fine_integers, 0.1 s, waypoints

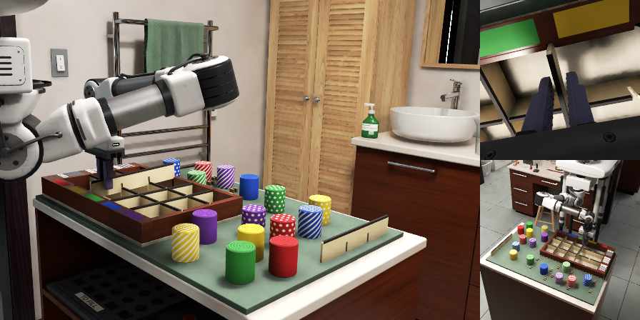R 531 213 80, 2 0 -100, 0 100 0, 15. Base. Camera -63 -834 405, 70 69 -22, 71 -71 3
53086,21286,8029,55,31233,36,1537,0,0,0

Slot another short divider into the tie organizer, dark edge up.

58896,21249,8198,85,31400,73,1537,-13,-22,-1
